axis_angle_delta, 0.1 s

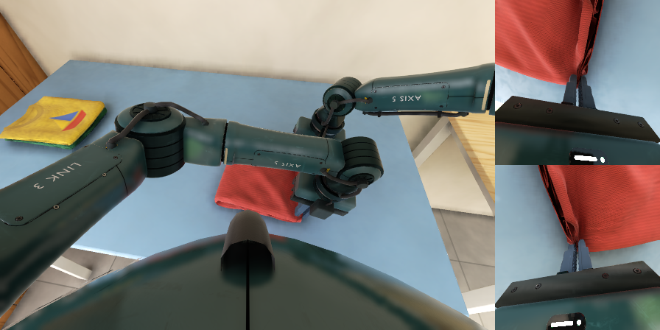R 495 -146 804, 2 19 -98, 21 96 19, 6. L 347 -124 805, 9 21 -97, -20 -95 -22, 6. Base. Head 0 52. Camera 104 0 1285, 62 0 -79, 0 -100 0

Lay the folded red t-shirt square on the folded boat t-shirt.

right position: 0.1 0.5 1.9; rotation: 0.91 0.37 0.18 2.7; gripper: 0.0
left position: 0.2 0.7 2.0; rotation: 0.54 -0.80 -0.27 1.9; gripper: 0.5
base: 0.0 0.0 0.0
head: 0.1 0.0
